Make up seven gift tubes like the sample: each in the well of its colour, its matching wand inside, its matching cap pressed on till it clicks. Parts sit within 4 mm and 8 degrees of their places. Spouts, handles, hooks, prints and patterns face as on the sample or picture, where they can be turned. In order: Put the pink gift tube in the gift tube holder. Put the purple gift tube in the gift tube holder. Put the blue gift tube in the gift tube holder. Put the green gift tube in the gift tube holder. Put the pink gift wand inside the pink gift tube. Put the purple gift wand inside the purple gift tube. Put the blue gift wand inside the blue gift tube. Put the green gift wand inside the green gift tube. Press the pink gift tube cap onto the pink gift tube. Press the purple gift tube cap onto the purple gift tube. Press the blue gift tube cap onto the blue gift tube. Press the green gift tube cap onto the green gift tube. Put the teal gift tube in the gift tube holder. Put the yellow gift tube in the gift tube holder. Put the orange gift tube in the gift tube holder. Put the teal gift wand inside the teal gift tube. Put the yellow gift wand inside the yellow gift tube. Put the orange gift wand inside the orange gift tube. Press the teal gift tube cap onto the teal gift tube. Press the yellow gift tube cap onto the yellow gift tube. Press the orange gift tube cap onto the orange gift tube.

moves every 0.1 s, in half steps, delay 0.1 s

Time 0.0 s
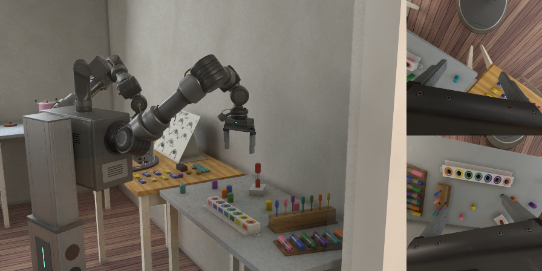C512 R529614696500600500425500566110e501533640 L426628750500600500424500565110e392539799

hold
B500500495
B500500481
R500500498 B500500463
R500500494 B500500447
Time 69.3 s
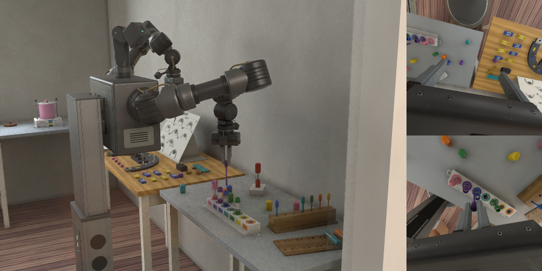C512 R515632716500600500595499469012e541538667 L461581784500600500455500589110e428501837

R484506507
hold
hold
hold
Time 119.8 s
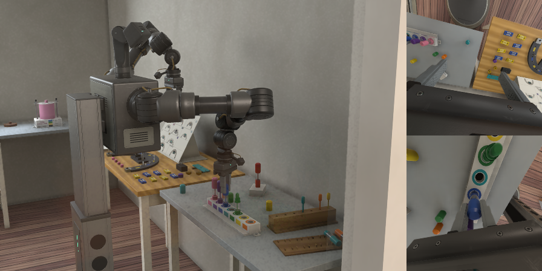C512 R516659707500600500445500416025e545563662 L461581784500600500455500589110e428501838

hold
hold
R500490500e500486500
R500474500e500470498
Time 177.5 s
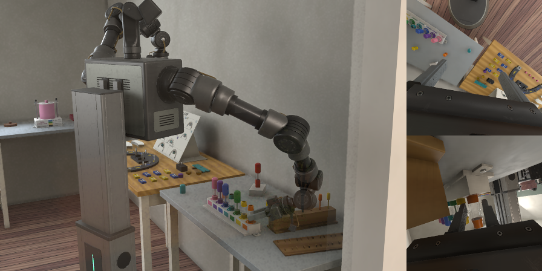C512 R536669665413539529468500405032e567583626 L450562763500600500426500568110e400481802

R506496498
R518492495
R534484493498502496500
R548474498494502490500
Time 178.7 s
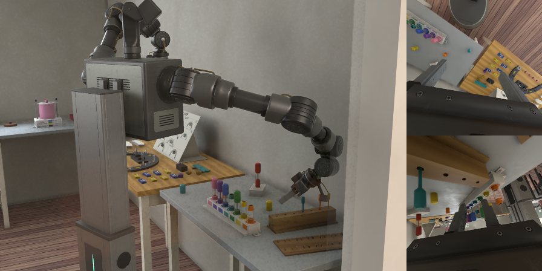C512 R572654672438572531454497412032e573563623 L450562763500600500426500568110e400481802

R585480527489514474500
R561492520493512480500
R536502511494508488500
hold
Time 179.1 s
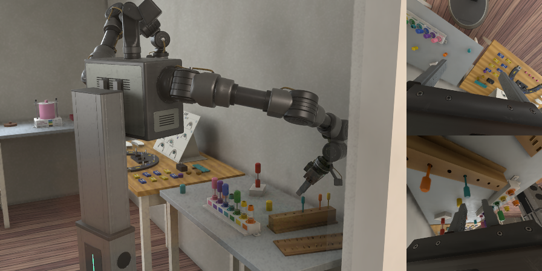C512 R586650676452582530446499416032e574561626 L449562763500600500426500568110e400481802

R504502500500500498500
hold
hold
hold
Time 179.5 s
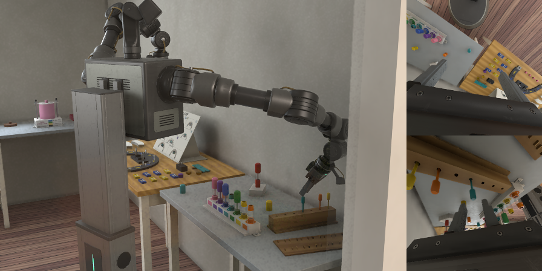C512 R588651677455584530445500417032e574561626 L450562763500600500426500568110e400481802

hold
R498514500500500500493
R498530500
R498534500
R500528500
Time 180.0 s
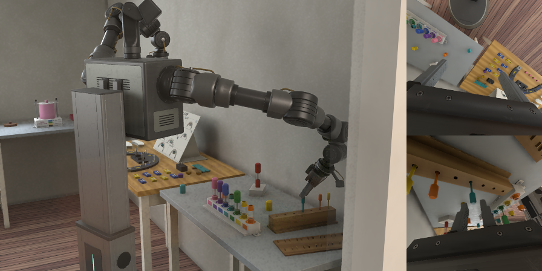C512 R588655677455584530445500416025e574562627 L449562763500600500426500568110e400481802

R500516500
hold
hold
hold
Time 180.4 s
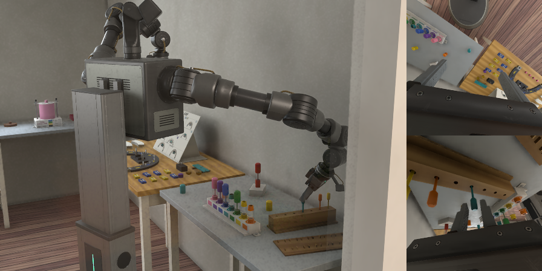C512 R588658677455584530445500417025e574564628 L450562763500600500426500568110e400481802

R500500500500500500484
R500500500
hold
hold
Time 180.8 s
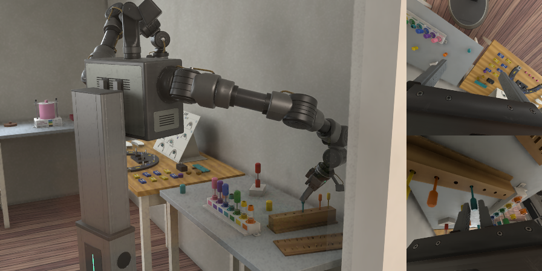C512 R588658677455584530445500417013e574564629 L450562763500600500426500568110e400481802

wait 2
R500492500
R500478500
R500452500
R500426500
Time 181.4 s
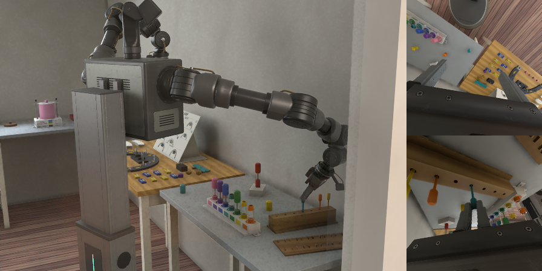C512 R588656677455584530445500416012e574563628 L450562763500600500426500568110e400481802

R494418502
R484430503
R460450510
R431464521e490480454
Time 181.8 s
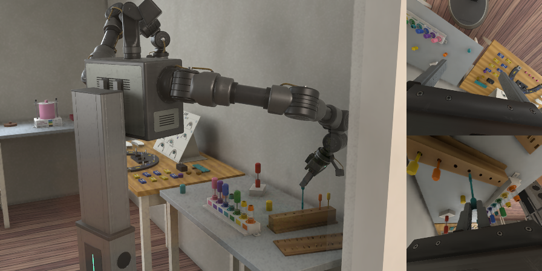C512 R586641677455584530445501417012e573555620 L449562763500600500426500568110e400481802

R407474527
R395476530
R393478532
R391480534
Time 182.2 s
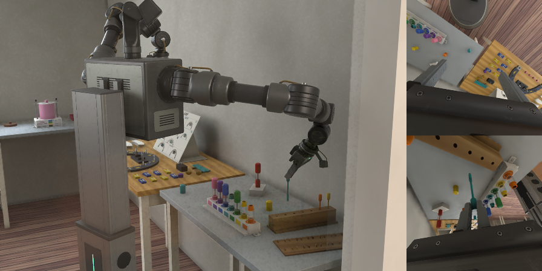C512 R569635683455584530445500416012e571554611 L450562763500600500426500568110e400481802

R393484534
R393486532
R393488532
R391488534
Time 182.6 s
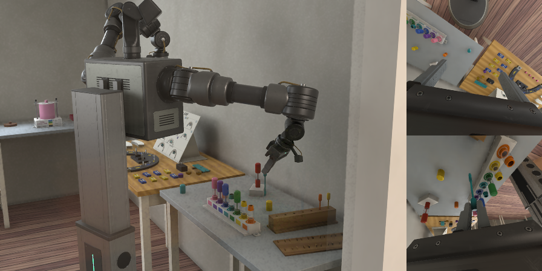C512 R548632689455584530445500417012e570555610 L450562763500600500426500568110e400481802

R393490532e511510532
R397494532
R413500527
R437506518
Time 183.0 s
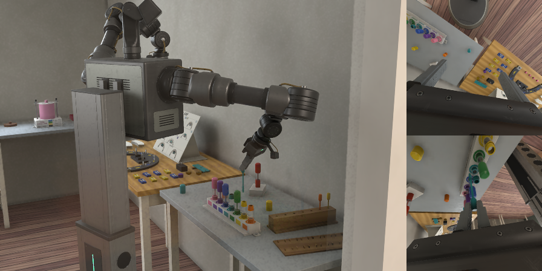C512 R527631695455584530445500417012e572558617 L449562763500600500426500568110e400481802

R468508511
R486506503
hold
hold
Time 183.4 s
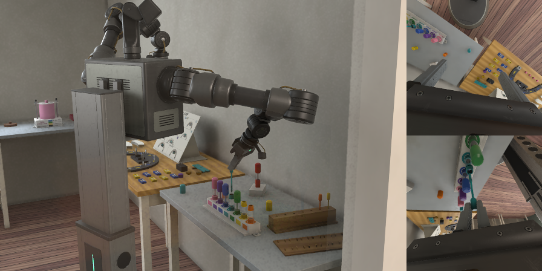C512 R521632697455584530445500417012e573560620 L450562763500600500426500568110e400481802

hold
R500512500
R502526500
R502554498
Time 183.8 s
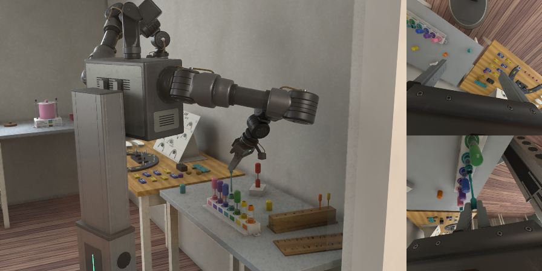C512 R521633697455584530445500417012e573560620 L449562763500600500426500568110e400481802

R502576500
R500588500
R500586500
R500570500
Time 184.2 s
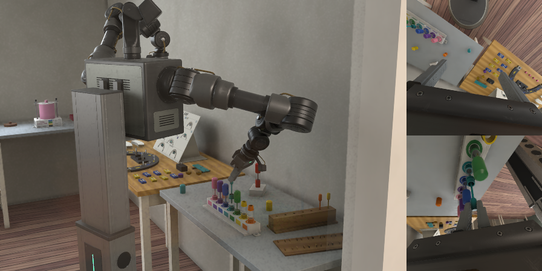C512 R521648697454584530445500416012e571569621 L450562763500600500426500568110e400481802

R498548500e496522510
R500522500e500506508
hold
hold
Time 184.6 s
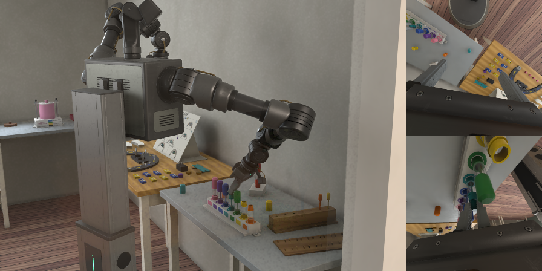C512 R521656697454584530445500416012e571572623 L450562763500600500426500568110e400481802

hold
R500500500500500500513
hold
hold
hold
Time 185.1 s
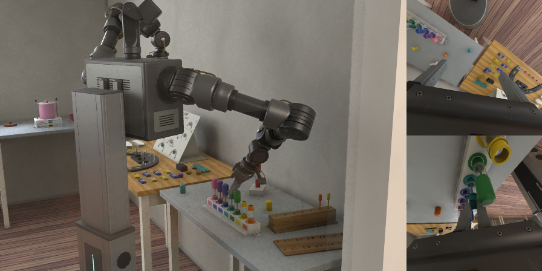C512 R521656697455584530445500416019e571572623 L450562763500600500426500568110e400481802

R498496500
R500484500
R506472500498502500500
R532464497494510498500
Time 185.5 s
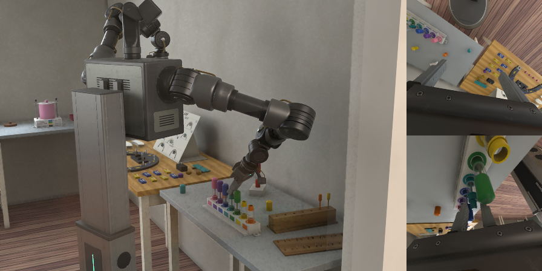C512 R521655697455584530445500416025e571571623 L450562763500600500426500568110e400481802

R562464492492516496500
R594470490490522494500
R611480486488524494500
R621488487488526494500
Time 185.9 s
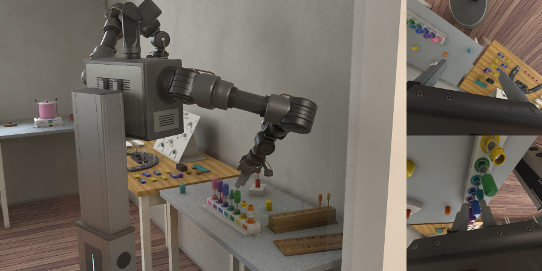C512 R531649696460586530437498422025e571565619 L449562763500600500426500568110e400481802

R623492485488528494500
R621494487488528494500
R621496487488528494500
R621498487490528494500e506482508
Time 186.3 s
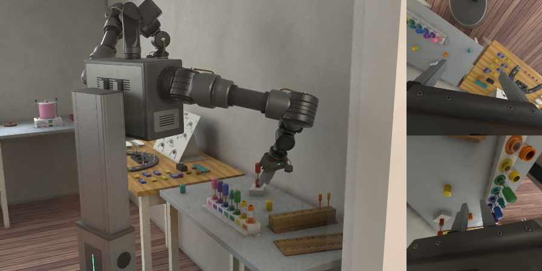C512 R558647693470591530423495437025e572560616 L450562763500600500426500568110e400481802

R621500487492528494500
R623502487492528492500
R621506485492528492500
R621506487492528492500
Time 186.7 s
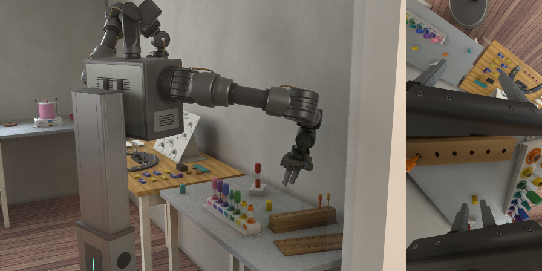C512 R582647690479593529412495453025e573558619 L449562763500600500426500568110e400481802

R621508487494530492500
R619512486494528492500
R609516488496526492500
R584520491496522494500
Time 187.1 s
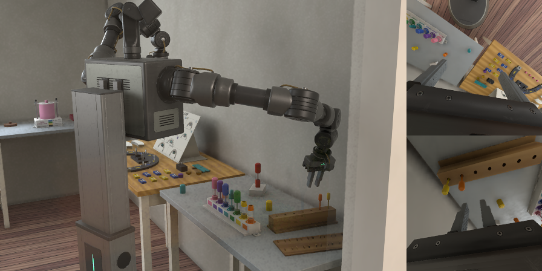C512 R602648688488595529405497469025e574559624 L450562763500600500426500568110e400481802

R552520496498516496500
R526514497
hold
R500500500
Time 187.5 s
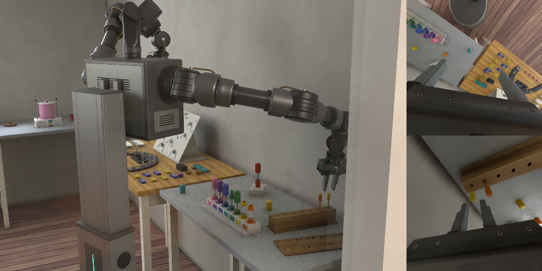C512 R615652686493596529402499480025e575561631 L450562763500600500426500568110e400481802

hold
hold
R498516500
R498530500
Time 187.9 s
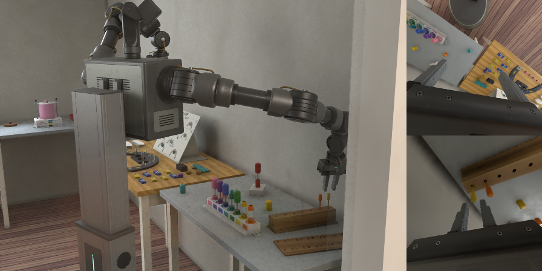C512 R615652686494596529402500480025e575561631 L449562763500600500426500568110e400481802

R498534500
R500526500
hold
R500506500
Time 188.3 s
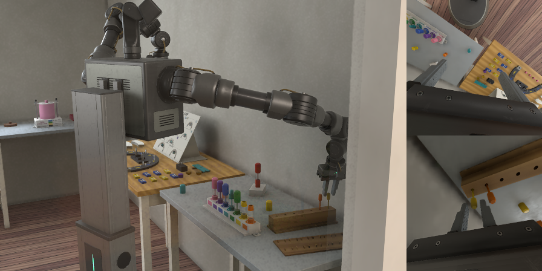C512 R615657686494596529402499480025e574564633 L450562763500600500426500568110e400481802

R500500500500500498500
hold
hold
hold
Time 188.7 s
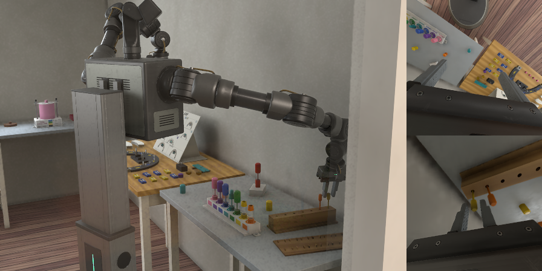C512 R615658686494596529402500480025e574564633 L450562763500600500426500568110e400481802

R500500500500500500485
hold
hold
hold
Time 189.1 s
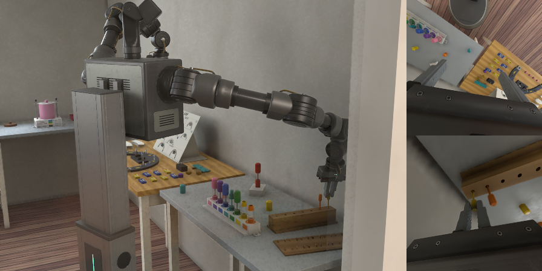C512 R615658686494596529402500480012e574564633 L450562763500600500426500568110e400481802

R498490500
R500476500
R500450500
R500424500e505454478
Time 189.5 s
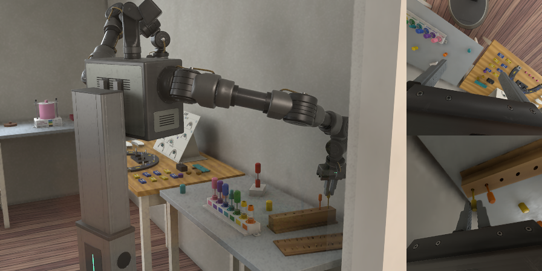C512 R615654686494596529402500480012e575562631 L450562763500600500426500568110e400481802

R492418498500498500500
R478430497498492500500
R452454494498482500500
R424468493496472500500
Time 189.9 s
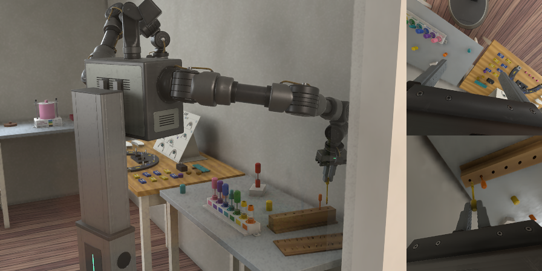C512 R611640686493596528403501474012e575554625 L449562763500600500426500568110e400481802

R400478488496464500500
R388480486496460500500
R387482484498458500500
R384484486498458500500
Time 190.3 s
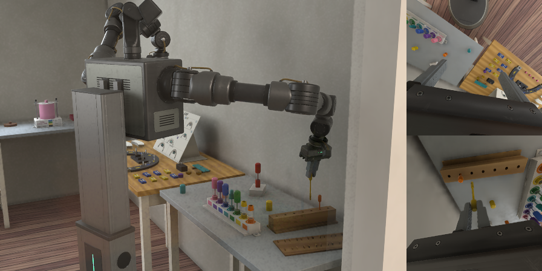C512 R591636683488597523413501451012e572552615 L450562763500600500426500568110e400481802

R384486488498460500500
R384488488498460502500
R386488486500458502500
R384488486500458504500
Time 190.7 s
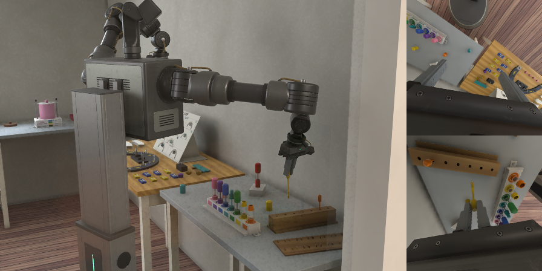C512 R571634681484597518427500432012e571551611 L449562763500600500426500568110e400481802

R384490486500458504500e500492498
R384492486500458504500
R386494488502460504500
R388498488502460506500
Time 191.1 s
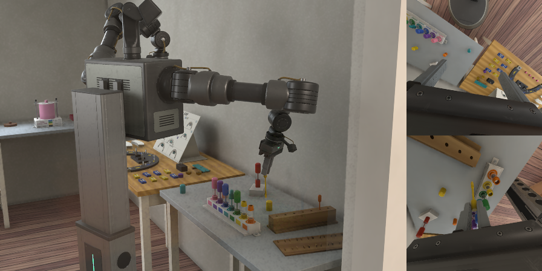C512 R549632678478597513449500414012e571550610 L449562763500600500426500568110e400481802

R406502488502468506500
R432508491502476504500
R460508495502486504500
hold
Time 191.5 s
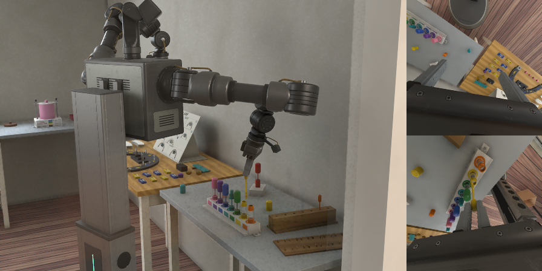C512 R532632675473596509468500405012e572553614 L449562763500600500426500568110e400481802

R496502500
hold
hold
R500510500
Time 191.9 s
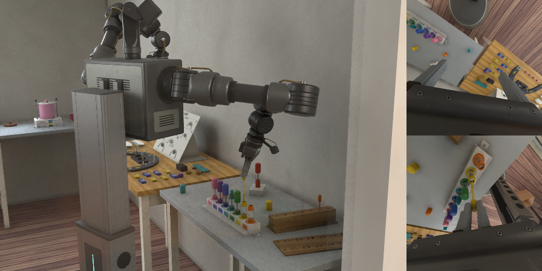C512 R532633675472596509468500405012e572553614 L450562763500600500426500568110e400481802

R500526500
R500554500
R500576502500500498500
R500588500
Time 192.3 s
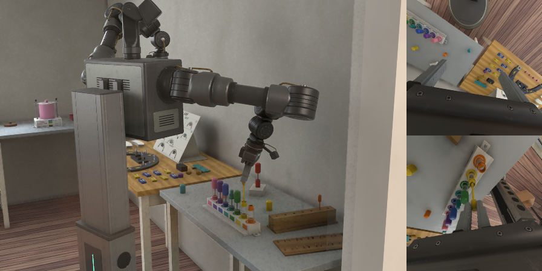C512 R531642675472596509468500405012e572558615 L449562763500600500426500568110e400481802

R500586500
R500568498
R500546498
R500522500
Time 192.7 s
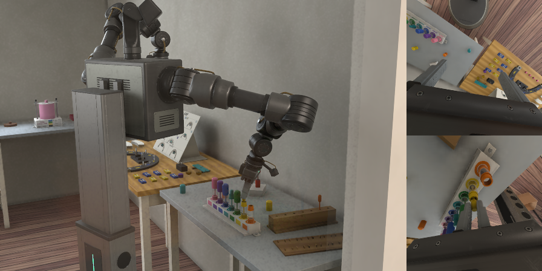C512 R532655675472596509468500405012e571564617 L450562763500600500426500568110e400481802

hold
R500500500
hold
hold
R500500500500500500513
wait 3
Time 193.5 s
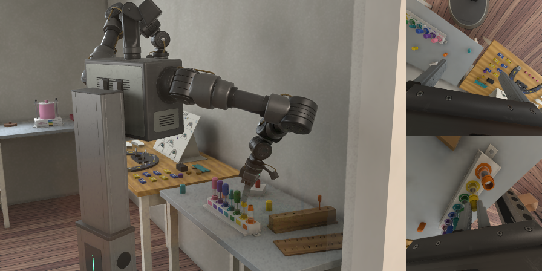C512 R532657675473596509468500405012e571565617 L450562763500600500426500568110e400481802

hold
hold
hold
hold
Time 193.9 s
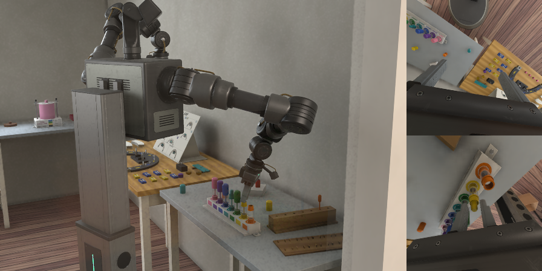C512 R532657675473596509468500405025e571565617 L450562763500600500426500568110e400481802

R498492500
R498480500
R514472501500502500500
R542474504500504500500e502472492
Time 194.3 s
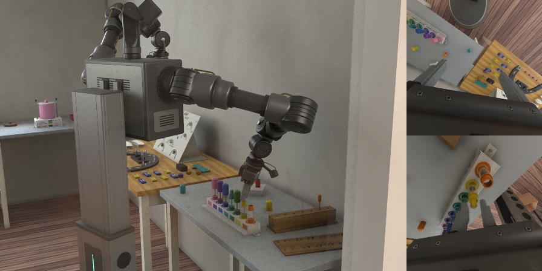C512 R532654675473596509468500405025e571564616 L450562763500600500426500568110e400481802

R572478507500508500500
R596484510500510500500
R608488512500510500500
R612492512500510500500
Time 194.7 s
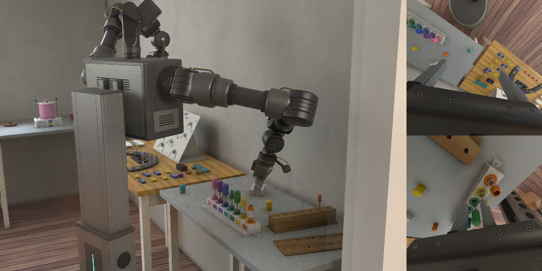C512 R549650677473596511463500407025e571559614 L449562763500600500426500568110e400481802

R612492512500512500500
R610494510500512500500
R610494512500512498500
R610498512500510498500
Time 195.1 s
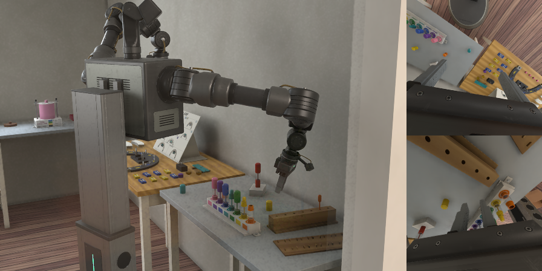C512 R571649679474596513455500410025e572557617 L449562763500600500426500568110e400481802

R610500510500510500500
R612500510500510500500
R610504510498512498500e515496569
R604506512498510498500
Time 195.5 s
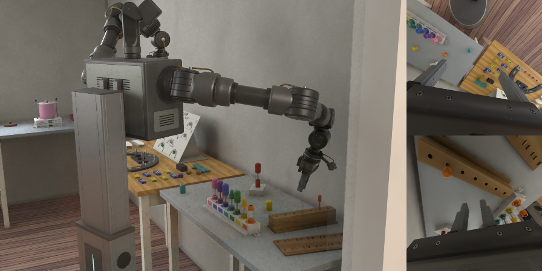C512 R592649682474595515449500414025e575558628 L450561763500600500426500568110e400481802

R588510509500508498500
R560512506500506498500
R534512501
R514506501
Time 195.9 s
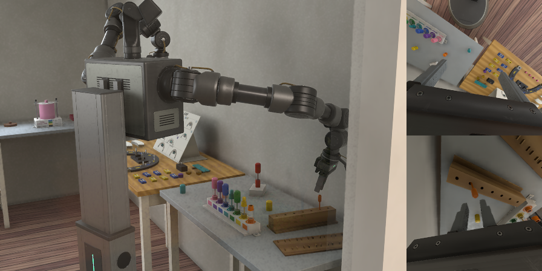C512 R605651683475596516446500416025e576558639 L450562764500600500426500568110e400481802

hold
hold
R500500500
hold
